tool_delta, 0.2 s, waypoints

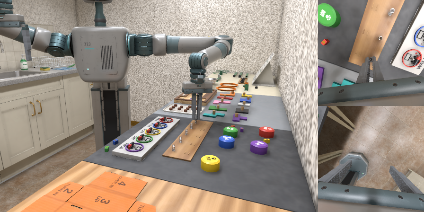R -600 71 975, 0 100 0, -100 0 0, 128. L 173 351 1047, 0 100 0, -99 0 -12, 10. Base. Camera 387, 0 27 96, 100 0 0

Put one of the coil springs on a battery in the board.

R500500500500500500500 L500500491500500500490 B500500500
